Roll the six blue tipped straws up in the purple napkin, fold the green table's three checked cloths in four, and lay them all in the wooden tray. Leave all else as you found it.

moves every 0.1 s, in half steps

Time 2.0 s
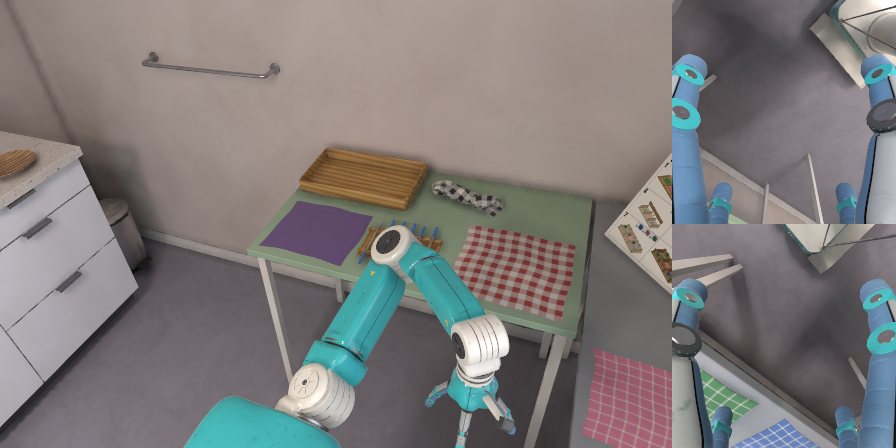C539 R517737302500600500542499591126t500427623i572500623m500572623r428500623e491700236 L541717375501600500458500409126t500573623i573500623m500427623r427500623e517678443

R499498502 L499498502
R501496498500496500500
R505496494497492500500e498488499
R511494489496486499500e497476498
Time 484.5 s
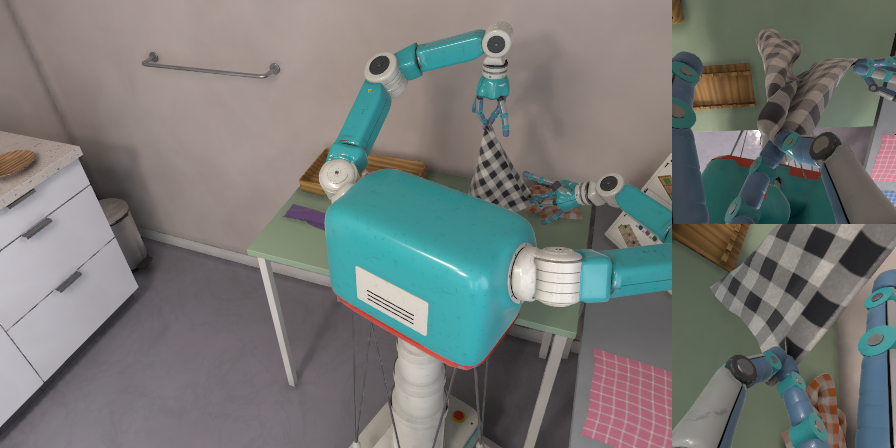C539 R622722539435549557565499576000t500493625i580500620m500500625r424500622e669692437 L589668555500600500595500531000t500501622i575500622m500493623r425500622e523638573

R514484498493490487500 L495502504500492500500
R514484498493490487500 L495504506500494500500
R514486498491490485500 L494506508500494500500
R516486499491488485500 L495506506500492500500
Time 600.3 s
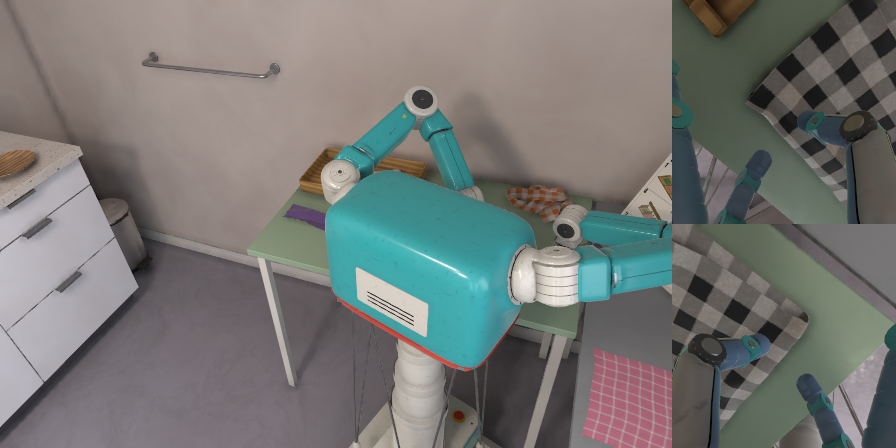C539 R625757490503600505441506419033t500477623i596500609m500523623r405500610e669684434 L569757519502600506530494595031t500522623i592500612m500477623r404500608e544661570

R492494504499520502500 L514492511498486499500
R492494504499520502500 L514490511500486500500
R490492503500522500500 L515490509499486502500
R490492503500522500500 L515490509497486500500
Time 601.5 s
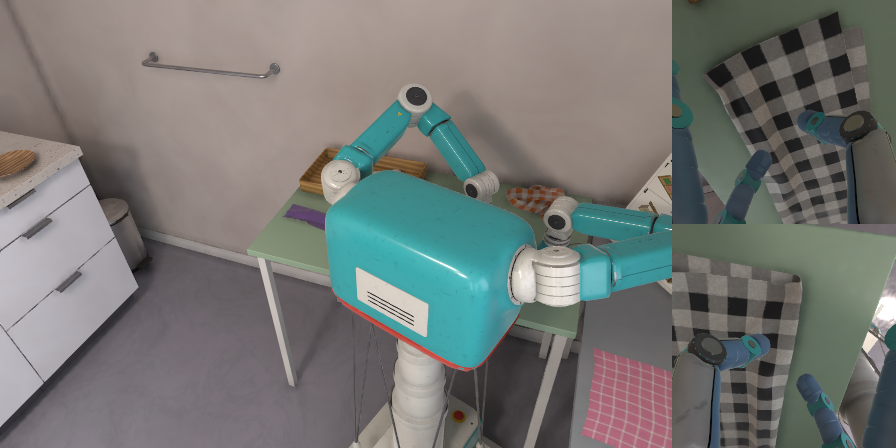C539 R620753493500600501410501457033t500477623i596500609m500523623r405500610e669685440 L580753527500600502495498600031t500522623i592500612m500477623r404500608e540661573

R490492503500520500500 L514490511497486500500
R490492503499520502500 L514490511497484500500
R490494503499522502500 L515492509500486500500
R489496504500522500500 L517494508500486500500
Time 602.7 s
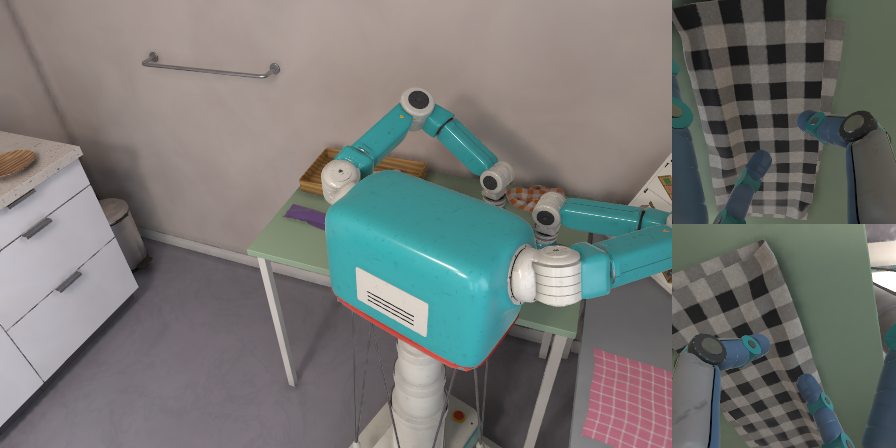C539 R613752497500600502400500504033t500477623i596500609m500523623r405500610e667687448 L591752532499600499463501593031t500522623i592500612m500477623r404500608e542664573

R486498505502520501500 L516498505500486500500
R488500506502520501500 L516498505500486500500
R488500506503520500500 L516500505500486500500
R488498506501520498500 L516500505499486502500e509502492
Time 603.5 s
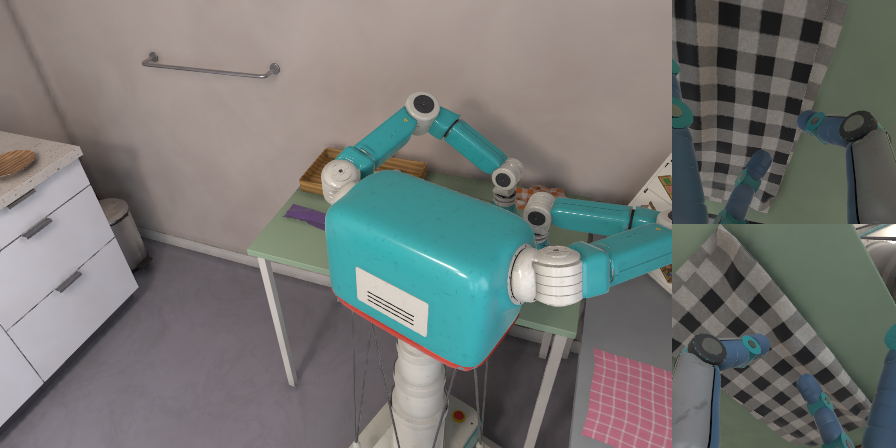C539 R608753499501600504406499535033t500477623i596500609m500523623r405500610e665690453 L599752535498600498444501583031t500522623i592500612m500477623r404500608e545666570

R488498506501520498500 L518500506500486500500
R488498506501520498500 L516498505499486502500
R488498506502522501500 L515498504499486502500
R488500506502522501500 L518500503500486500500
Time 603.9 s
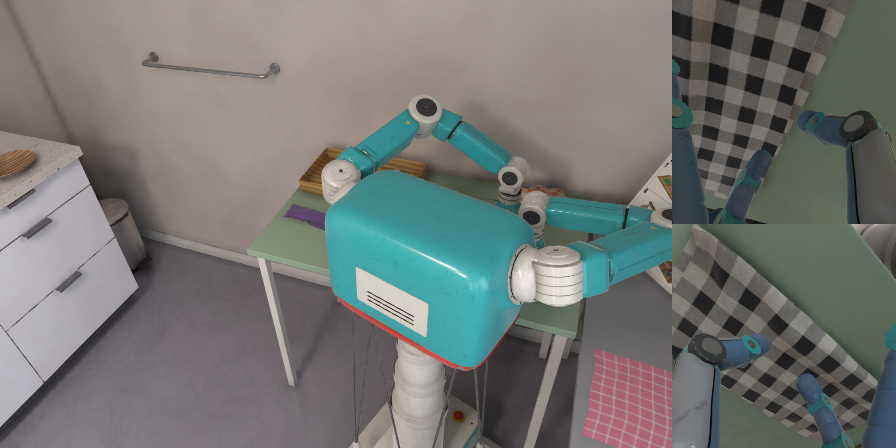C539 R606753501502600505412499548033t500477623i596500609m500523623r405500610e664691456 L603753536497600497436501577031t500522623i592500612m500477623r404500608e547668569

R488500506503520500500 L519500505500486500500
R489498504503520500500 L516498505500486500500
R489498504501520498500 L514498505500486500500
R489498504500516500500 L512498504500488500500
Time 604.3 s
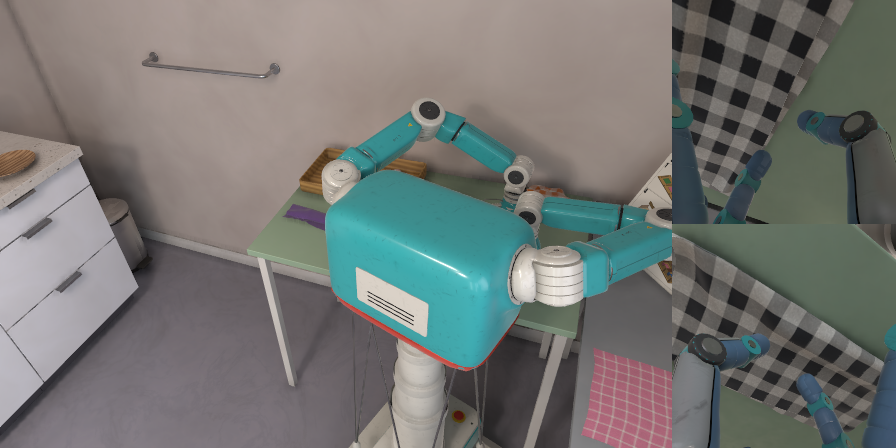C539 R604753503503600506422498563033t500477623i596500609m500523623r405500610e662693459 L607753537497600496427501568031t500522623i592500612m500477623r404500608e548670568

R492498504502512501500 L510498503500490500500
R494498501502510501500 L507498501500494500500
L503498500
hold
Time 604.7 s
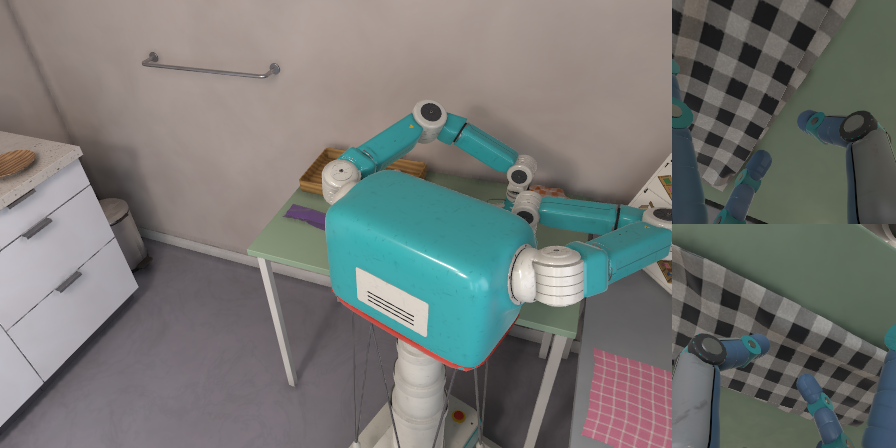C539 R603753503503600506427497568033t500477623i596500609m500523623r405500610e662693460 L609753538497600496424501565031t500522623i592500612m500477623r404500608e549671567

hold
R496502502 L501500498500498500500
R495506504498500499500 L504500498500496500500
R491512505497498500500 L506502499501496498500
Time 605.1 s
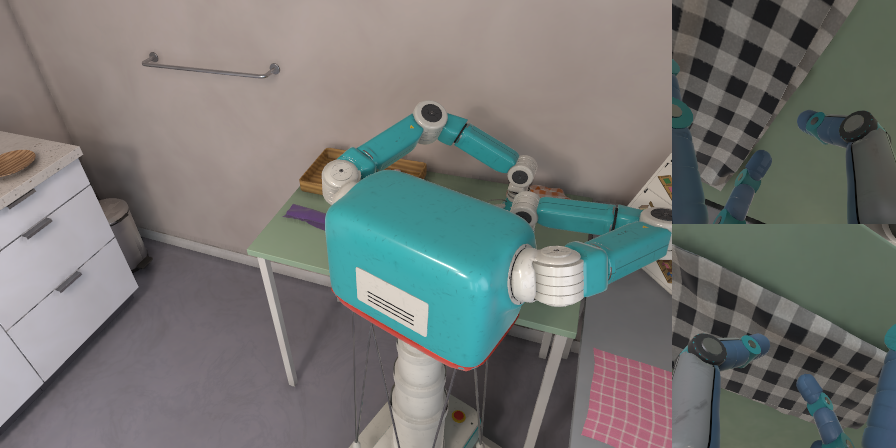C539 R602755504503600506427498568033t500477623i596500609m500523623r405500610e661694461 L610754538498600496423501563031t500522623i592500612m500477623r404500608e549671567

R488516506497498500500 L509502502501494498500
R487520507497498500500 L510504500503492500500
R487522507496498502500 L510504500503492500500
R487524507 L510504500502494497500
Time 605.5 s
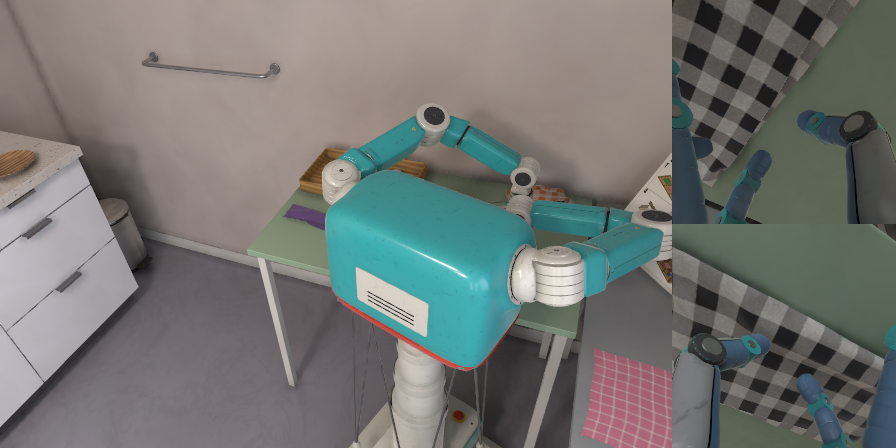C539 R599760506501600503426499567033t500477623i596500609m500523623r405500610e659698465 L612755538499600497419500559031t500522623i592500612m500477623r404500608e551673565

R489524507497500500500 L508506499502494497500
R491526505 L506508499
R493526502 L503508500
R497524500500498500500 L501508498e506500492
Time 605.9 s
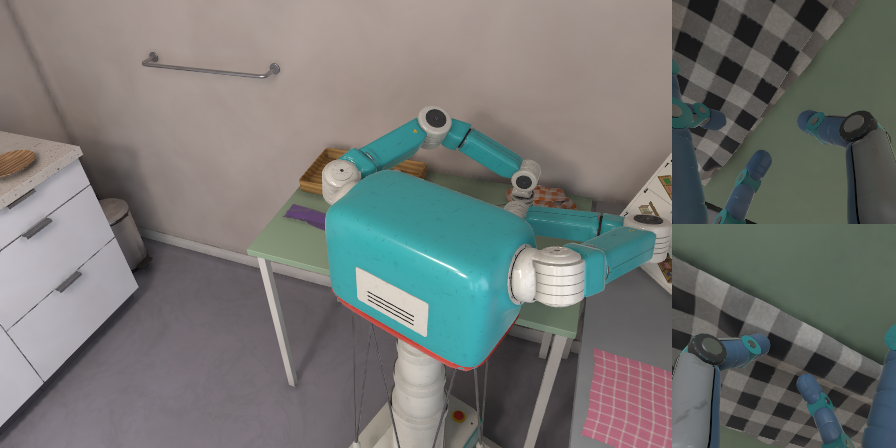C539 R598765507501600502426500567033t500477623i596500609m500523623r405500610e657702467 L613757538500600498418501557031t500522623i592500612m500477623r404500608e552674564

R498522499 L498508499e504500495
R498516499 L498504499
R498510499 L498502499
hold
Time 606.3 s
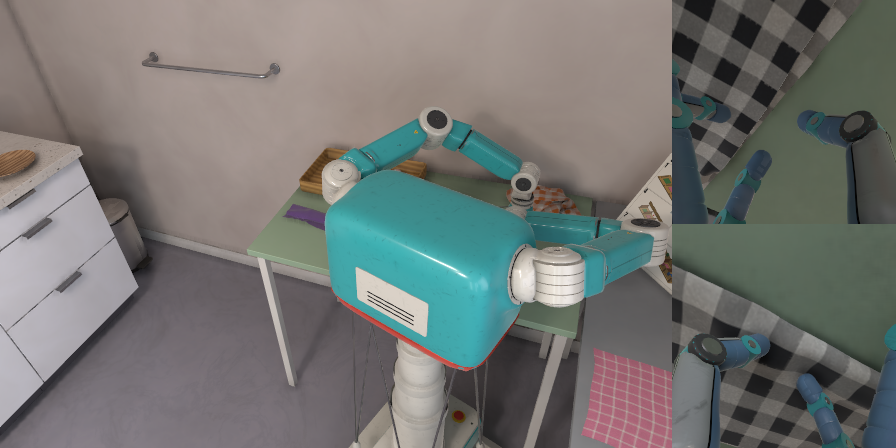C539 R597770507501600501425500567033t500477623i596500609m500523623r405500610e656704466 L613759538500600498418501557031t500522623i592500612m500477623r404500608e552674563

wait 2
R498498499
R498500499
R498502499
R500502500
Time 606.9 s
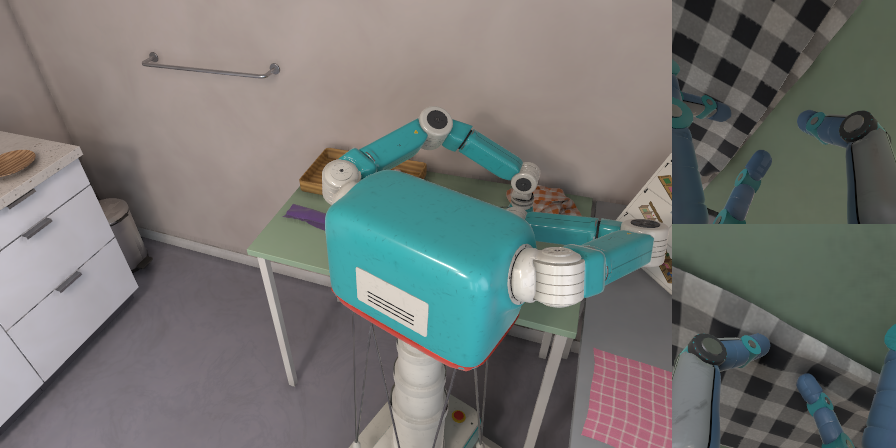C539 R597770507501600502425500567033t500477623i596500609m500523623r405500610e656705466 L613759538500600498418501557031t500522623i592500612m500477623r404500608e552674563

R500504500
hold
R500504497
R500502497
hold
Rt500501501
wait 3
Rt500504500m500497501r499500499
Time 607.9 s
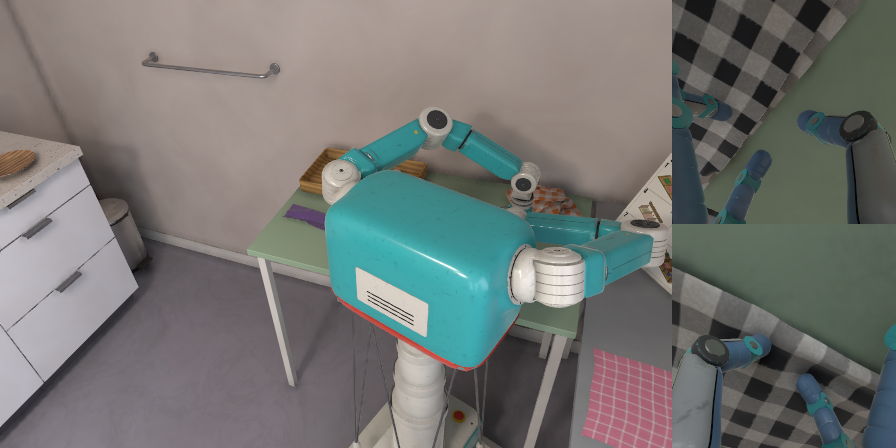C539 R597770507501600502425500567031t500478623i596500609m500522623r405500610e656705466 L613759538500600498418501557031t500522623i592500612m500477623r404500608e552674563

Rt500506500m500495500
Rt500506500
Rt500506500m500495500r498500498
Rt500505500m500495500
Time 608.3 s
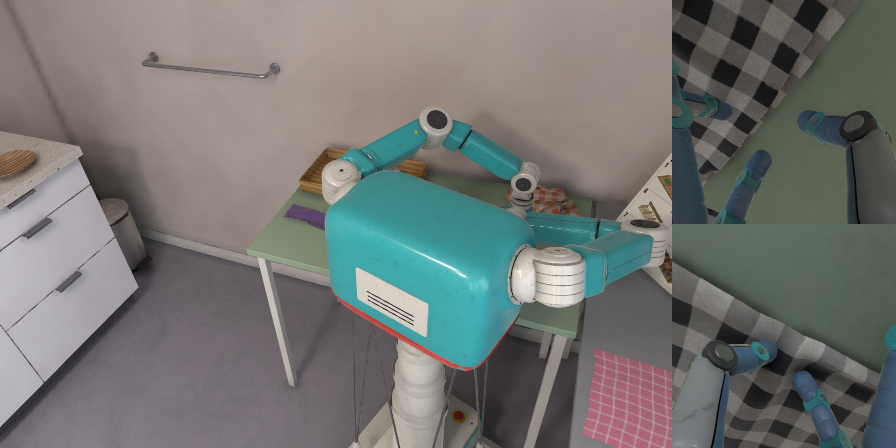C539 R597770507501600502425500567020t500485623i596500609m500518623r406500610e656705466 L613759538500600498418501557031t500522623i592500612m500477623r404500608e552674563

Rt500505500m500495500
Rt500506500m500495500
R500502497t500505500m500495500
Rt500505500m500495500
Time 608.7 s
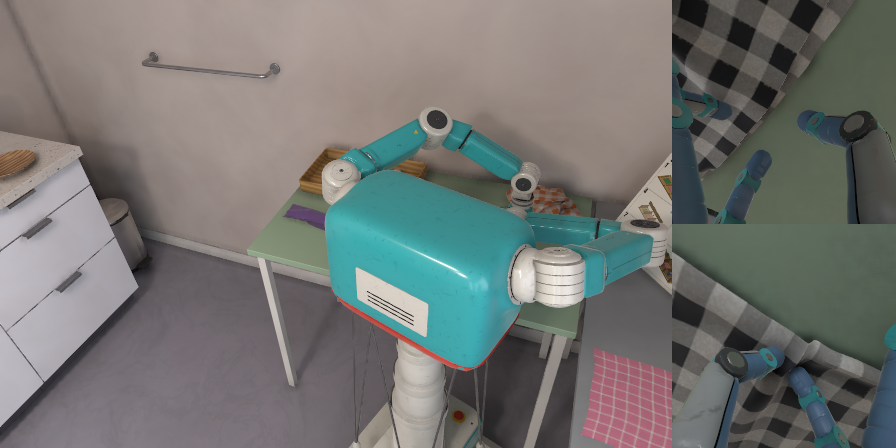C539 R597770507501600502425500567009t500491623i596500609m500514623r406500610e656705466 L613759538500600498418501557031t500522623i592500612m500477623r404500608e552674563

Rt500505500m500495500
Rt500505500m500495500
Rt500505500m500495500
Rt500505497m500492496
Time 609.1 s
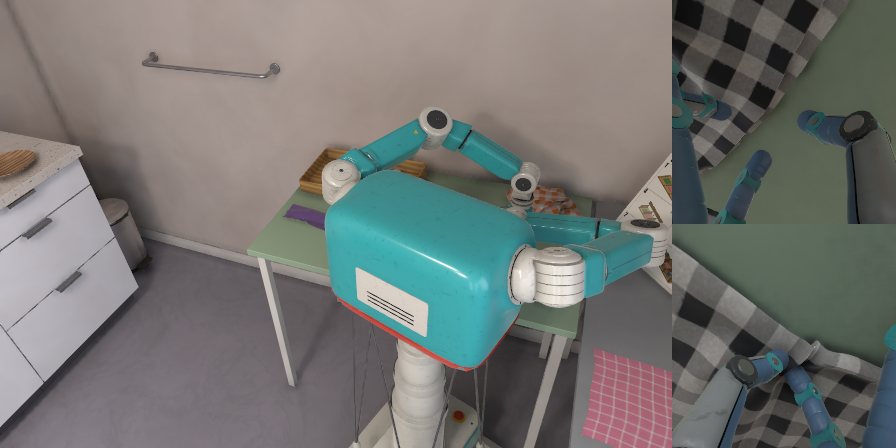C539 R597770507501600502425500567001t500495624i596500609m500510624r406500610e656705466 L613759538500600498418501557031t500522623i592500612m500477623r404500608e552674563

Rt500520486i498500502m500473481r500500499
Rt500530474i495500504m500461463r502500502
R498502499t500534469i493500505m500458454r505500504
Ri495500504r505500504
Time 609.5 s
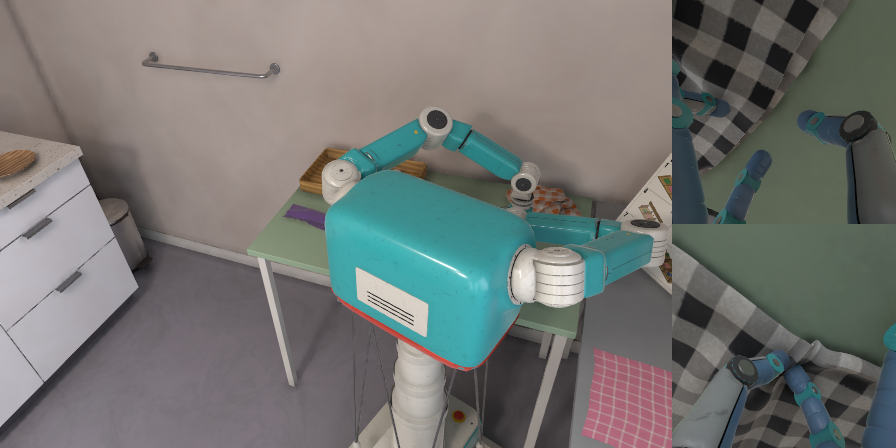C539 R597770507501600502425500567000t500496624i591500612m500509623r409500613e656705466 L613759538500600498418501557031t500522623i592500612m500477623r404500608e552674563

Ri495500504m500458455r505500503
Ri494500504r504500503
Rr504500502
Ri494500504r504500503
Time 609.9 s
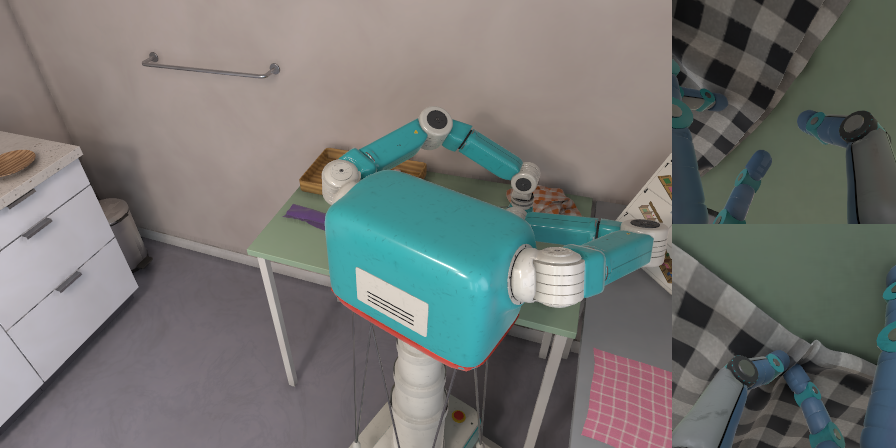C539 R597770507501600502425500567000t500496624i585500617m500509623r414500617e656705466 L613759538500600498418501557031t500522623i592500612m500477623r404500608e552674563

Ri494500503
Ri495500503r503500502
Rr499500499
Ri497500501
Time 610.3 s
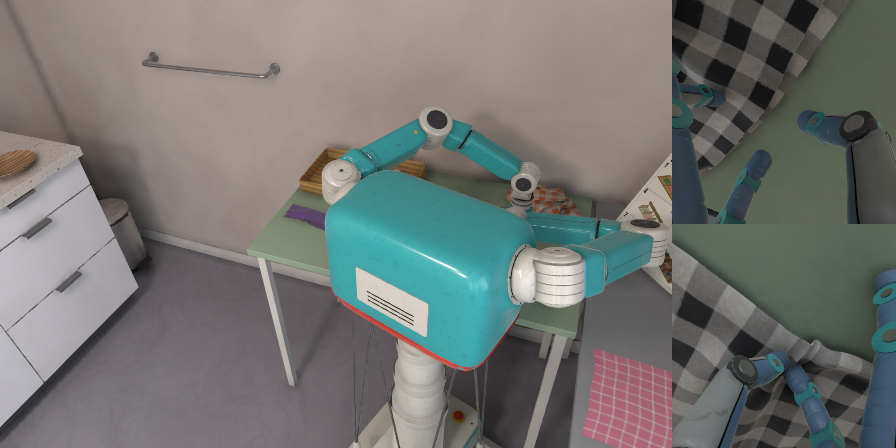C539 R597770507501600502425500567000t500496624i580500620m500509623r418500619e656705466 L613759538500600498418501557031t500522623i592500612m500477623r404500608e552674563

Ri498500501r499500500
Ri498500501r502500501
Ri498500501
R500504497
Rr502500501
Rr502500501
Rr502500501
Rr502500501
R498498499r502500501
hold
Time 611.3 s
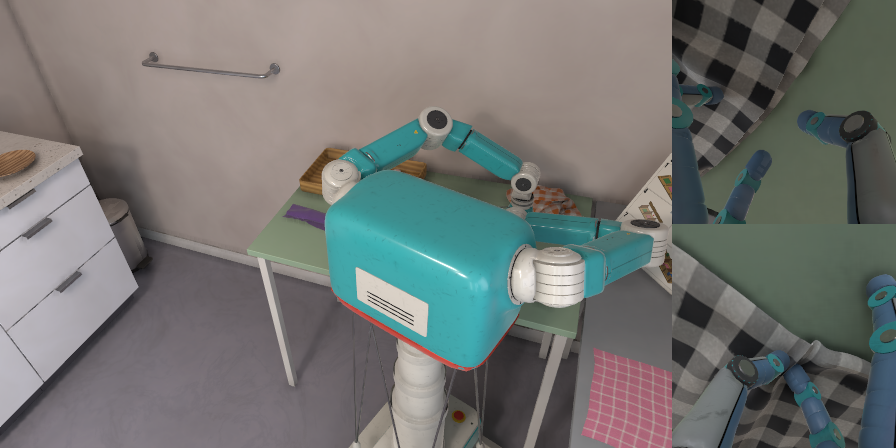C539 R597770507501600502425500567000t500496624i576500622m500509623r421500621e656705466 L613759538500600498418501557031t500522623i592500612m500477623r404500608e552674563

R500500497r502500501
R499496494
R499492494
R499490494
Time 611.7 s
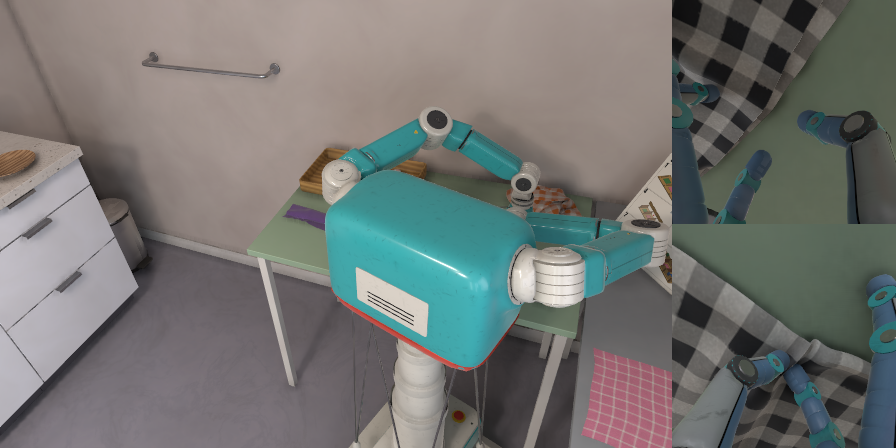C539 R597770506501600501425500567000t500496624i576500622m500509623r423500621e657705466 L613759538500600498418501557031t500522623i592500612m500477623r404500608e552674563

R498490493
R496492492
R497494490
R497496490
